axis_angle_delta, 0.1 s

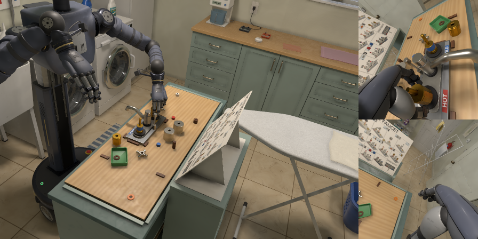R 529 -305 1259, 0 0 -100, 100 0 0, 96, tips 15 -12 123, 21 106 124, 4 106 125, -13 107 122, -28 104 102. L 495 159 933, 0 2 -100, -72 70 1, 44, tips 15 -17 124, 23 -76 125, 6 -76 125, -10 -42 57, -22 -41 52. Base. Camera 1193 -858 1774, -39 72 -58, 83 55 12

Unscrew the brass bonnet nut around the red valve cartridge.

right position: 0.0 -0.1 0.0
left position: 0.1 -0.1 0.1; rotation: -0.04 0.01 -1.00 24.0; gripper: 4.4; thumb: 0.0 0.0 0.0; index: 0.0 -0.1 0.0; middle: 0.0 0.1 0.0; ring: 0.0 0.1 0.7; little: 0.1 0.2 0.6
base: 0.0 0.0 0.0
